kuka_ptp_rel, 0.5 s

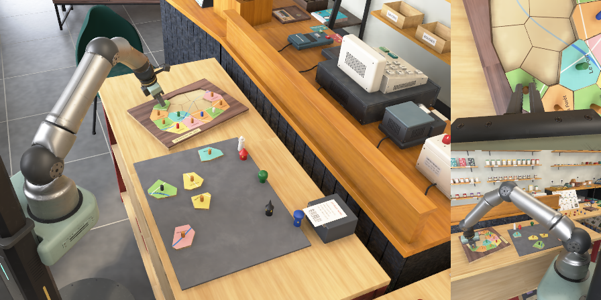R joints -3 54 16 77 -41 42 -107, 715 94 37, 29 -18 -94, -53 -84 0, 10. Torso joints 504. Base. Camera -535 -923 1134, 66 37 -65, 50 -87 1

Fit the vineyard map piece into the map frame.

PTP_REL {A1 -0.02, A2 0.18, A3 0.00, A4 -0.15, A5 0.00, A6 0.04, A7 -0.06}
GRIP(30.3)
